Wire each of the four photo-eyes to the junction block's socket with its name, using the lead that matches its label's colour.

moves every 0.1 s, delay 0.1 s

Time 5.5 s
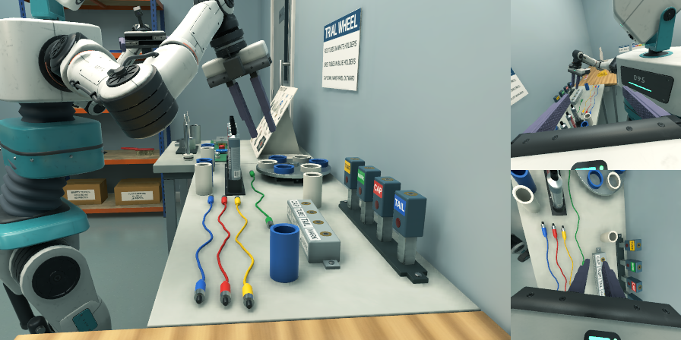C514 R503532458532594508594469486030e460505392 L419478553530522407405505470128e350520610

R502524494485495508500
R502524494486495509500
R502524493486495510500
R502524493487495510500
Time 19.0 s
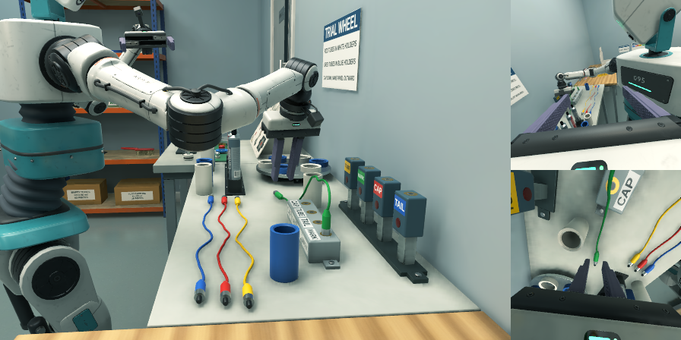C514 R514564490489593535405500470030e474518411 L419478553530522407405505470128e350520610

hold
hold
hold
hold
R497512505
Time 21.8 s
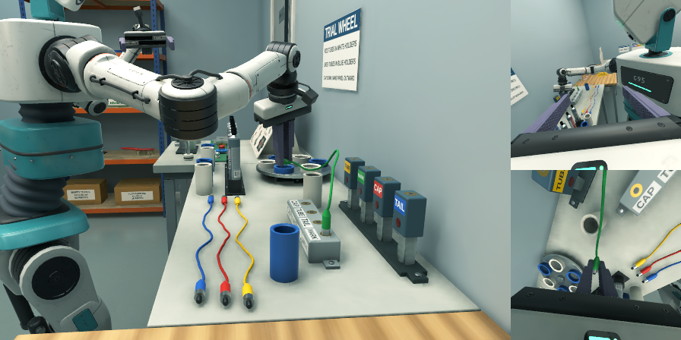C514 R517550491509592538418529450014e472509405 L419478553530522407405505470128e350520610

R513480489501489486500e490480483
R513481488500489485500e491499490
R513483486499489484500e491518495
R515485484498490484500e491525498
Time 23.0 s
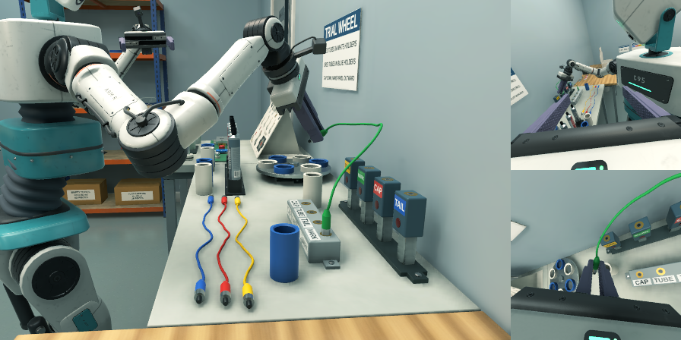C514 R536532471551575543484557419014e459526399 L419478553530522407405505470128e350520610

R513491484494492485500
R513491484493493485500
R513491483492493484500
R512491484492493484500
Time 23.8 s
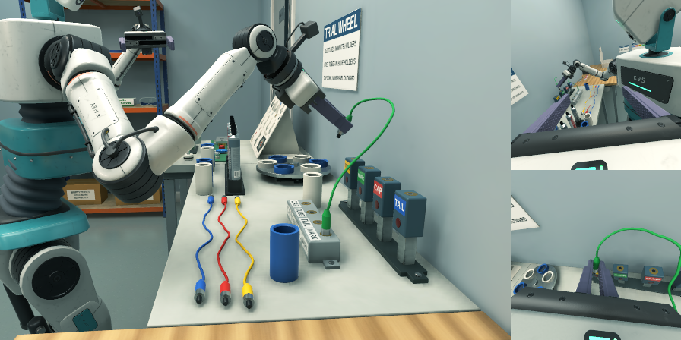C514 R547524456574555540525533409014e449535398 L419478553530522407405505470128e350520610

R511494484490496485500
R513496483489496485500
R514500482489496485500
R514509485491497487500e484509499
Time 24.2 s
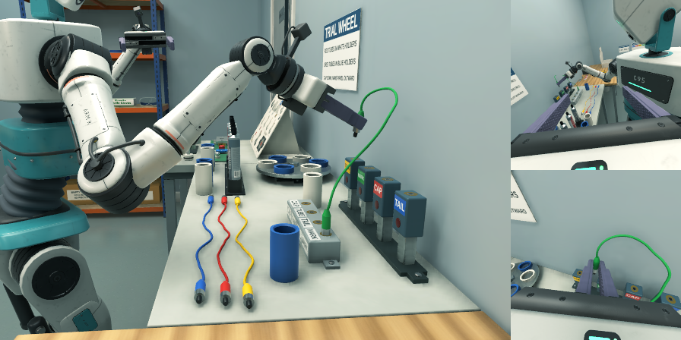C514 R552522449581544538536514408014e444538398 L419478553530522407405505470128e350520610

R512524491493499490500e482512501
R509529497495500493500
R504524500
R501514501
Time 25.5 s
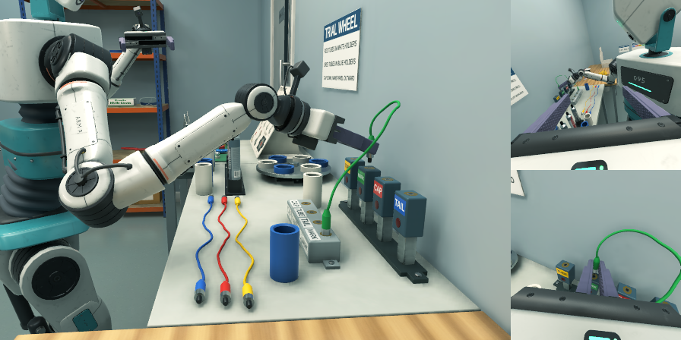C514 R557535446586536536539500408014e436544399 L419478553530522407405505470128e350520610

R500508500
R500509500
R500509499
R500509500
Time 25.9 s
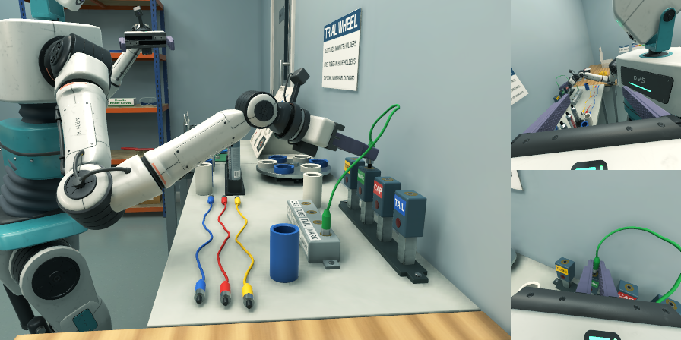C514 R557538446586536536539500408014e434546399 L419478553530522407405505470128e350520610

R500514500
R500518500499500503500
R501521500498500505500
R501525500498500506500
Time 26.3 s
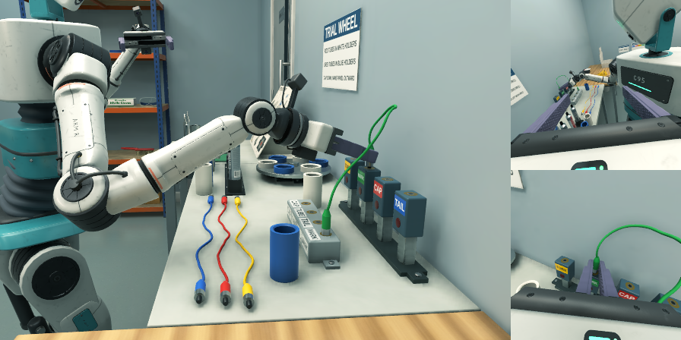C514 R557539446587534536539499408014e433547400 L419478553530522407405505470128e350520610

hold
hold
R501514499499500505500
R500508499500500504500
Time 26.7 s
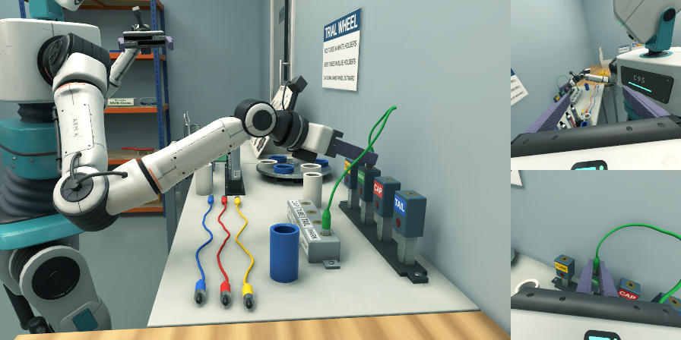C514 R557540446587535536539499408014e433547400 L419478553530522407405505470128e350520610

R500503500500500502500
R500499500500500501500
R500498500
hold
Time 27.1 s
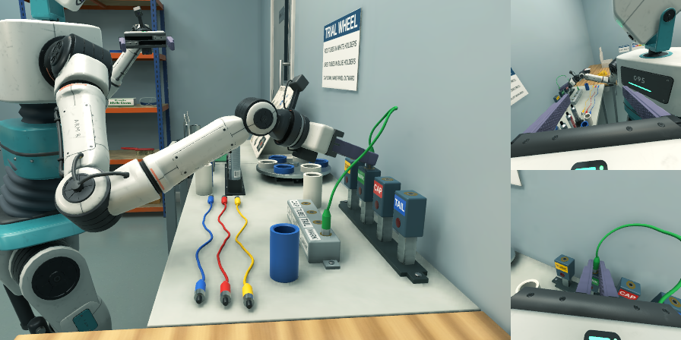C514 R557540446586536536539500408014e434547400 L419478553530522407405505470128e350520610

hold
R500498500500500499510
hold
hold
hold
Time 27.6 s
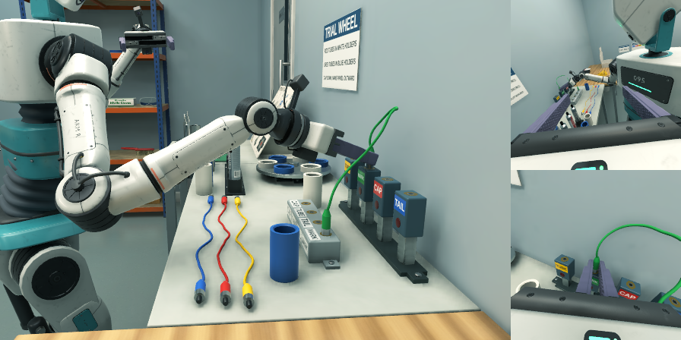C514 R557540446586536536539500408014e434547400 L419478553530522407405505470128e350520610

hold
hold
R494498497
R483493493
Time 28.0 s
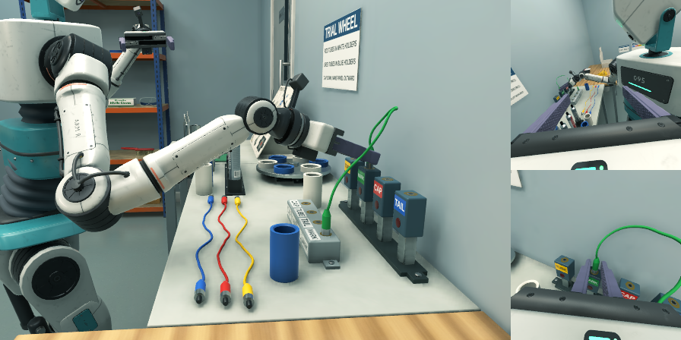C514 R556539446586535536539500408024e433547400 L419478553530522407405505470128e350520610

R471488488
R462483485
R457481482499500501500
R456482481498500501500e465494490
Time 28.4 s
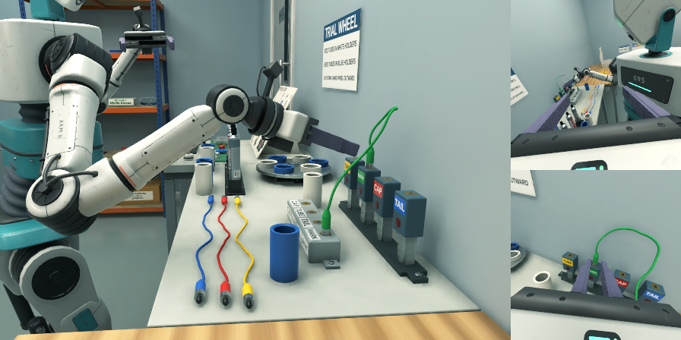C514 R540532439586536536539499408024e420547397 L419478553530522407405505470128e350520610

R459485481494499502500e470488488
R466489482488498504500
R473493483485497506500
R479497485483497507500
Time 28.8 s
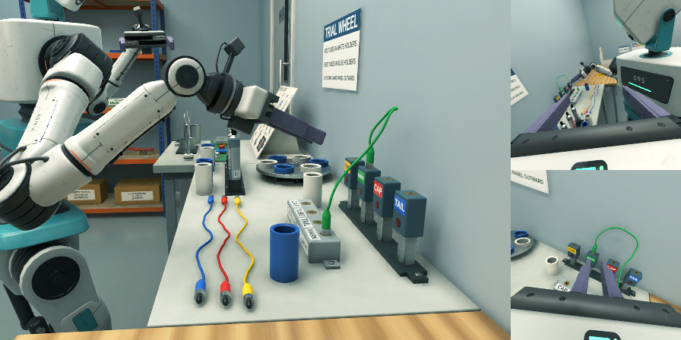C514 R526527431584543532540489409024e411543392 L419478553530522407405505470128e350520610

R482499485483496507500
R483500484484496507500e505488492
R484502483484496507500e509496497
R485503483484495507500e511497498
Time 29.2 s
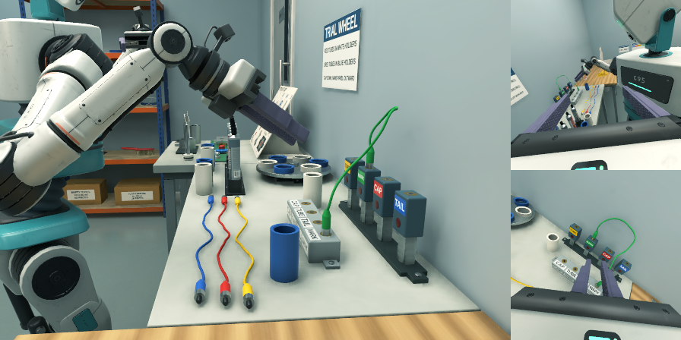C514 R517527423576561522548469418024e412534387 L419478553530522407405505470128e350520610

R486504481485495508500e509493496
R487505481485494508500e507490494
R488506481485494508500e509493496
R489507480486494509500e509492496
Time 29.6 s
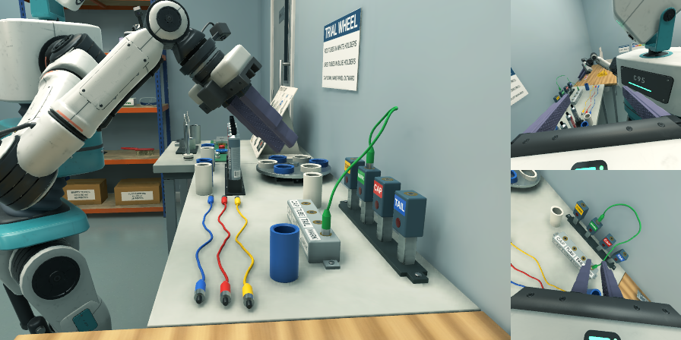C514 R511529416568572515558459430024e415532385 L419478553530522407405505470128e350520610

R490508480486493509500
R490510480486493510500
R490509481487493510500
R490509481487492510500
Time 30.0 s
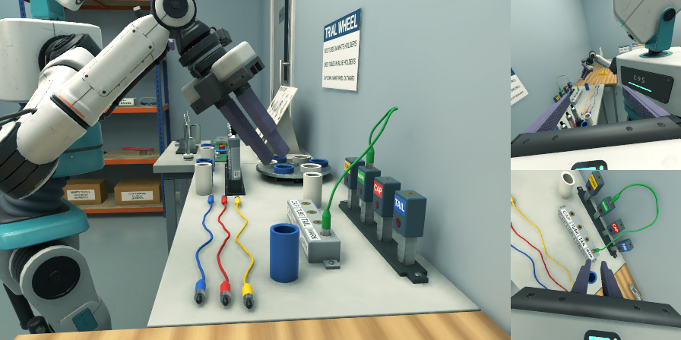C514 R506533406554584503573455448024e417525382 L419478553530522407405505470128e350520610

R491509480487492510500
R491510480488492510500
R491511481489492511500
R491511481489492511500e508496499
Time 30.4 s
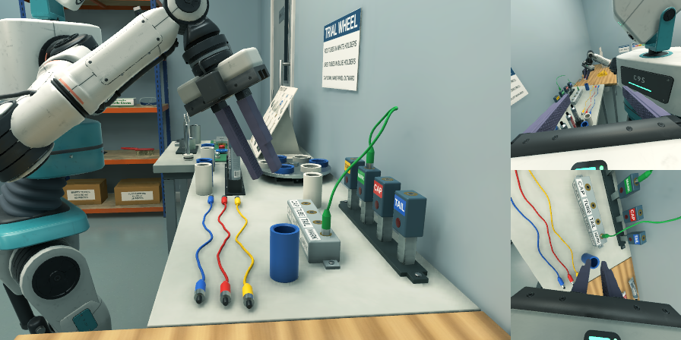C514 R502537397541591493585460467024e418519379 L419478553530522407405505470128e350520610

R491512482489491511500e508499500
R492514483490491512500
R493515483491491512500e503491497
R493516485491491512500e507497500
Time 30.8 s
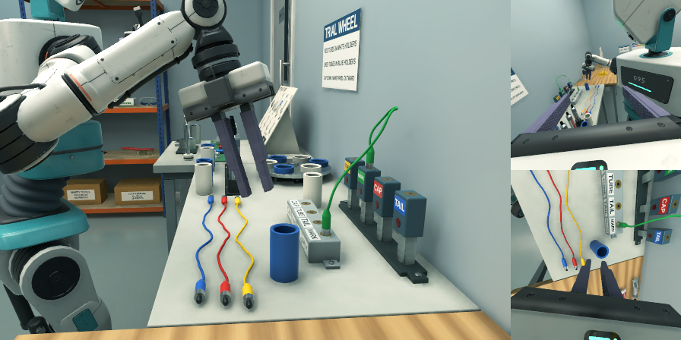C514 R499542390527595485594470483024e420518379 L419478553530522407405505470128e350520610

R494518486491491513500e508498500
R495519487492491513500e509496500
R496524488493491513500e508500501
R497530489494491512500e506501501
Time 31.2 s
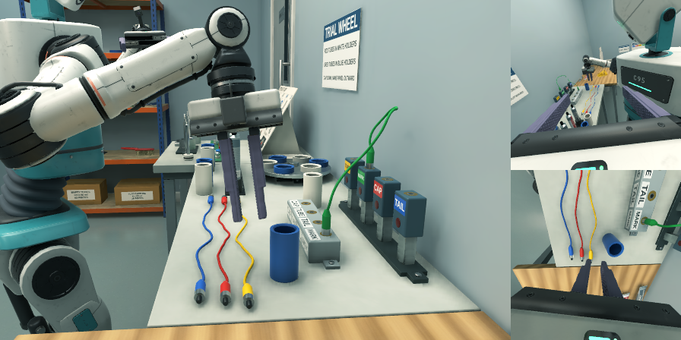C514 R497551384511596475599488500024e423516379 L419478553530522407405505470128e350520610

R498532490495493509500e502500500
R499527493497497505500e499505501
R499518497e498509503
R500508500
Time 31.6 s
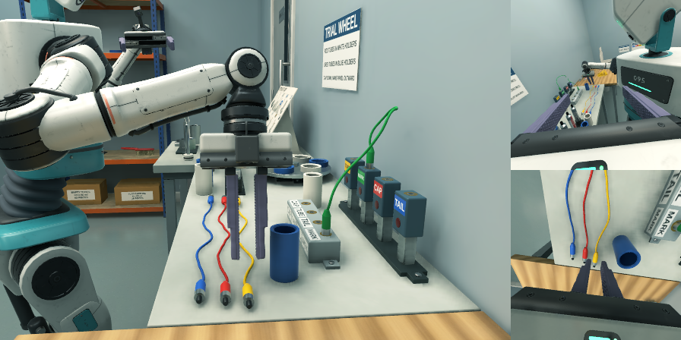C514 R496564380502595470600501508024e425517379 L419478553530522407405505470128e350520610

R500502500
hold
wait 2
R500512496
R501524492e493511503
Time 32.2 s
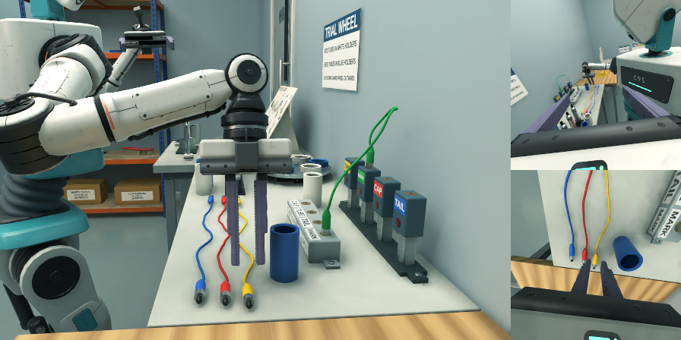C514 R496565380502595470600500508024e424518380 L419478553530522407405505470128e350520610

R501525492e494516505
R501519494e495513504
R500510497
hold
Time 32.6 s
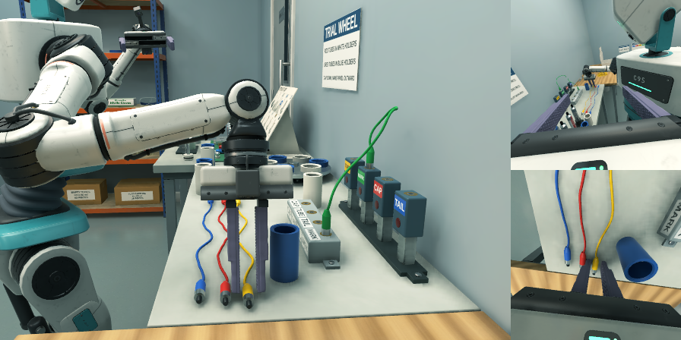C514 R496575377502595470600500508024e422524381 L419478553530522407405505470128e350520610

hold
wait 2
R500500500501500500476
hold
hold
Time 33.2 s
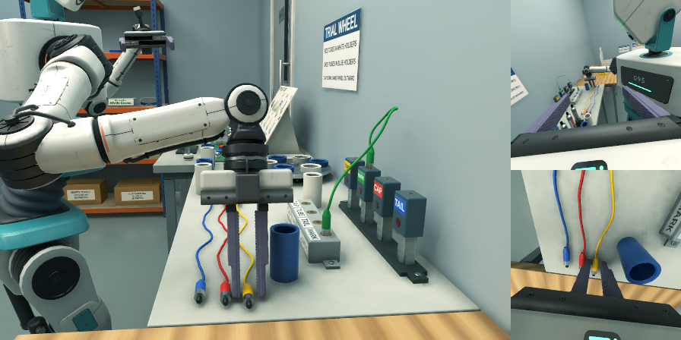C514 R496575377502596471600500508024e422524381 L419478553530522407405505470128e350520610

hold
hold
hold
R500493500
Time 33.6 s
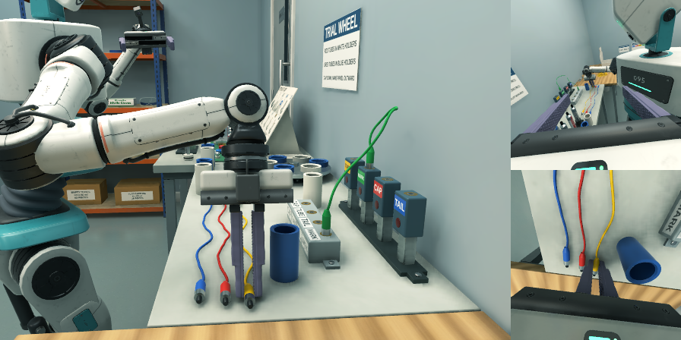C514 R496575377502596471600500508013e422524381 L419478553530522407405505470128e350520610

R500481500
R501467501501501498500
R503456504502503495500
R506452508504505492500
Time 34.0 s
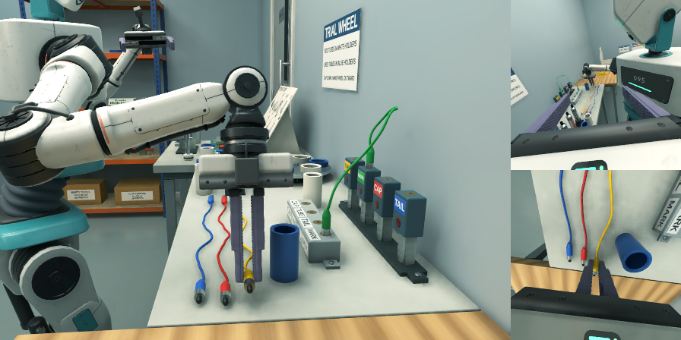C514 R496567377503596471600499507013e423522381 L419478553530522407405505470128e350520610

R510456514507507489500
R514463520509508488500e509496500
R517469524510508488500e510495500
R518476528510508488500e512500503
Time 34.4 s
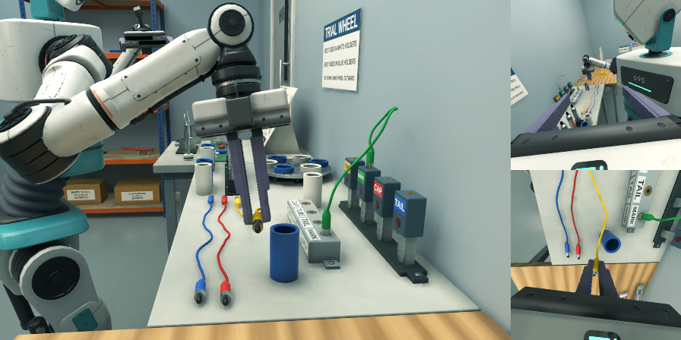C514 R500548383516597480598483497013e427521381 L419478553530522407405505470128e350520610

R520482531511508488500
R521486532511508488500
R521489532512508489500
R521490532513508489500e506505504
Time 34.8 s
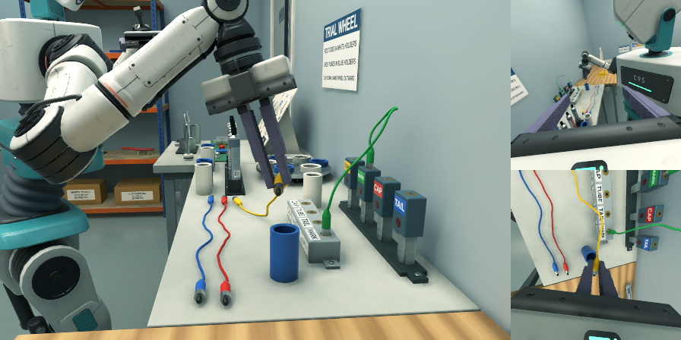C514 R510538398534594494591466478013e433523384 L419478553530522407405505470128e350520610

R521491532513508489500e502500501
R520491532513507490500e502502501
R520490532513507490500
R520490532514507490500
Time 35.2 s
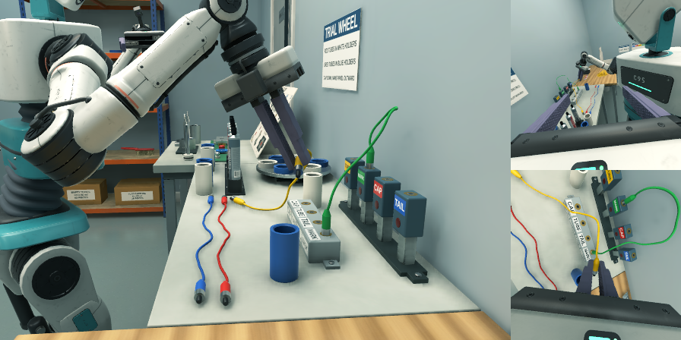C514 R519534413548587507582458460013e435524385 L419478553530522407405505470128e350520610

R520490531515507491500
R519491530515506492500
R519490530515506492500
R519490530516506492500
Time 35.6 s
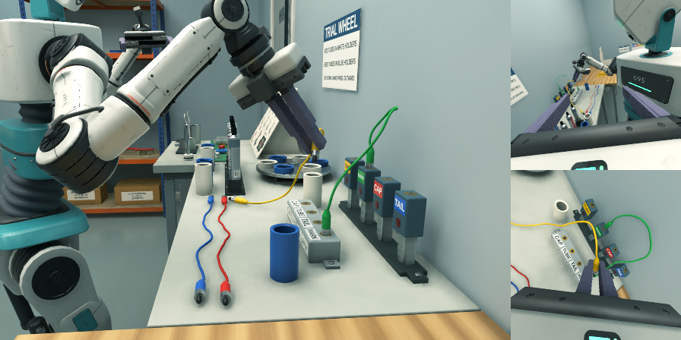C514 R528530427560577520571459442013e438528387 L419478553530522407405505470128e350520610

R519491530516505492500
R519491530516505492500
R518491530516504493500
R518491529516504493500
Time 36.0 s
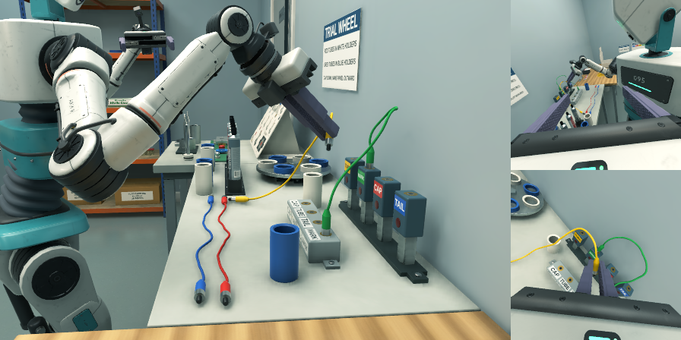C514 R536525440571563532561468428013e440532391 L419478553530522407405505470128e350520610

R518492529517503494500
R518493529517503494500
R518494528517503494500
R519496531517502494500
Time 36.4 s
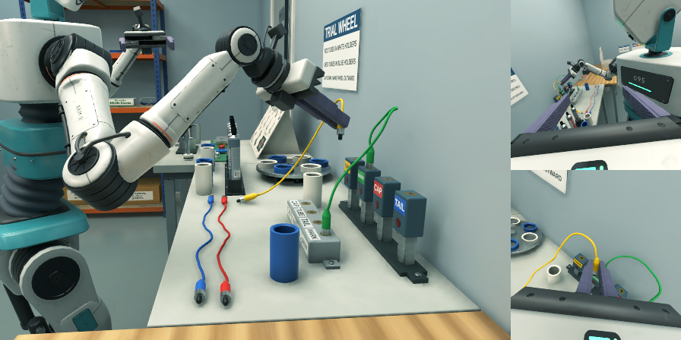C514 R544522453577547542555483418013e442538396 L419478553530522407405505470128e350520610

R522500535517501495500e507511513
R521510531514501496500
R516525520508500498500
R509530509504500499500
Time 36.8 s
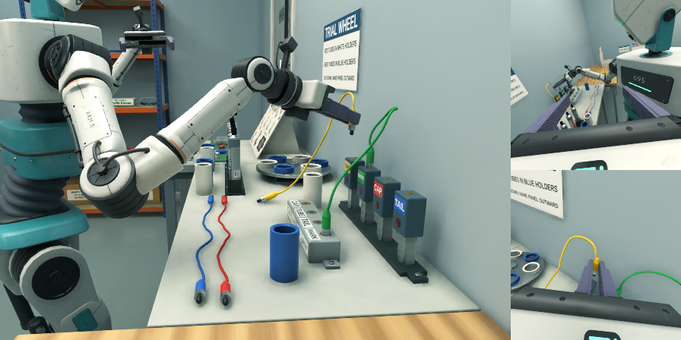C514 R553525467581532550553498415013e443543401 L419478553530522407405505470128e350520610

R504524502
R501514500
R500507500
hold
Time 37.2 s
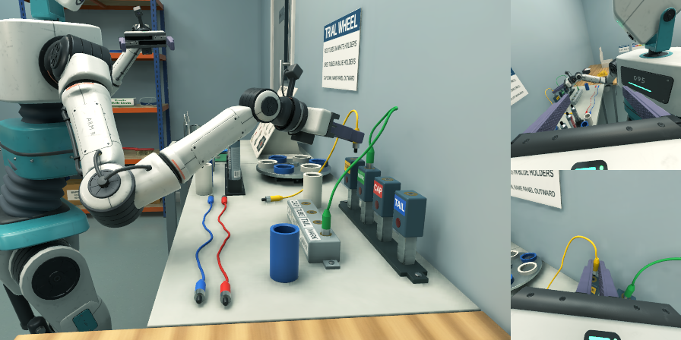C514 R555533469581530550553500415013e441546403 L419478553530522407405505470128e350520610

hold
hold
hold
hold
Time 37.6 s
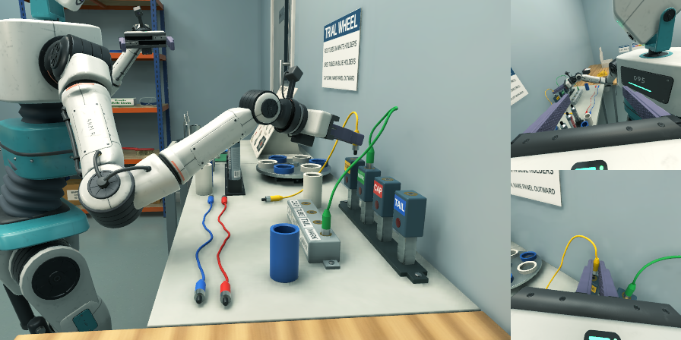C514 R555534469581531550553500415013e441546403 L419478553530522407405505470128e350520610

R499502500
R499505500501500499500
R500507500
R500508500
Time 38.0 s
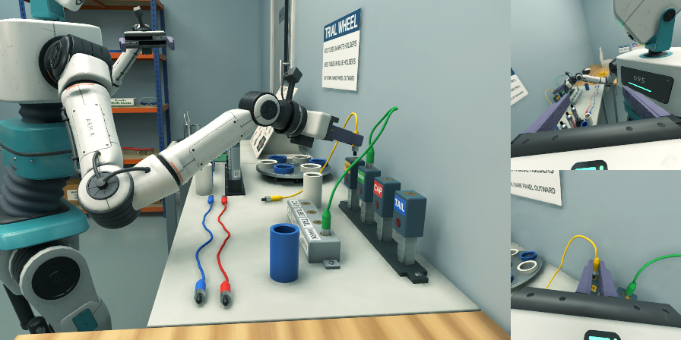C514 R555535469581530550553500415013e439547404 L419478553530522407405505470128e350520610

R500509500
R500510500
R500514499499500502500
R500519500498500504500
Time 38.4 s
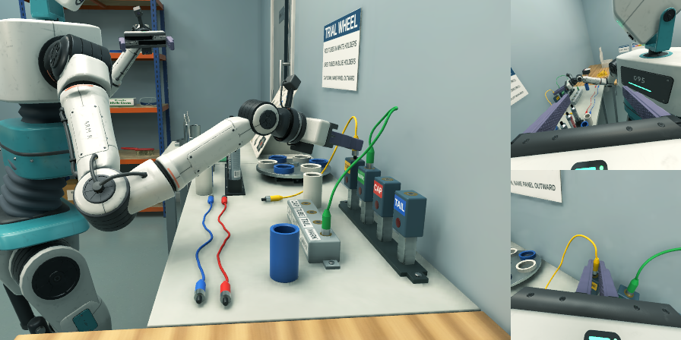C514 R555537469582528551553500415013e438548404 L419478553530522407405505470128e350520610

R500523500497500505500
R501526500497500506500
R501526499
R501525499
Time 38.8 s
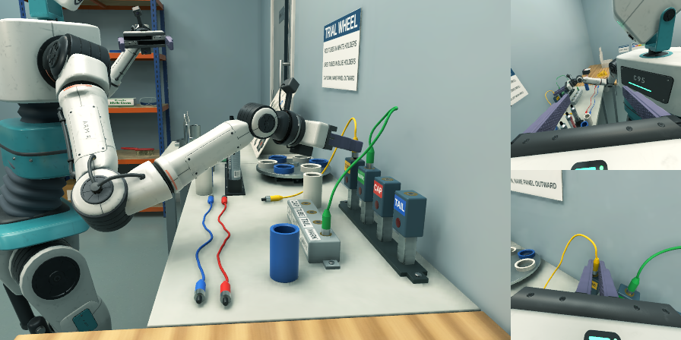C514 R555538469582527550552499415013e438549404 L418478553530522407405505470128e350520610

R501519499498500506500
R501512499499500505500
R500507499499500504500
R500503499499500502500
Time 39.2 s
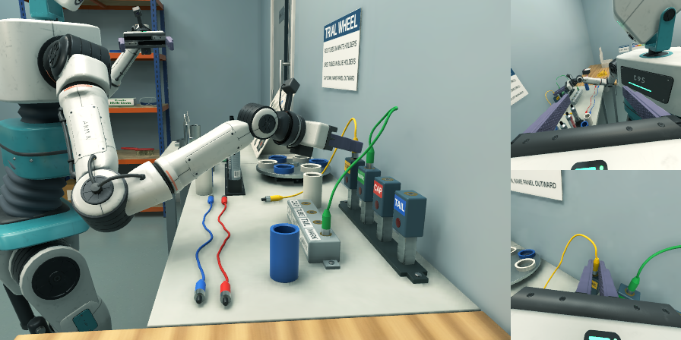C514 R555538469582528551553500415013e438549404 L419478553530522407405505470128e350520610

R500502499
hold
hold
R500510499499500503500
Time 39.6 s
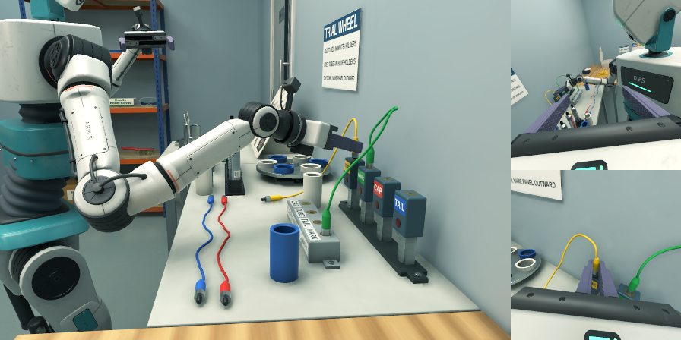C514 R555538469582528550553500415013e438549404 L419478553530522407405505470128e350520610

R500518500498500504500
R500525500497500505500
R501530499497500507500
R501531499
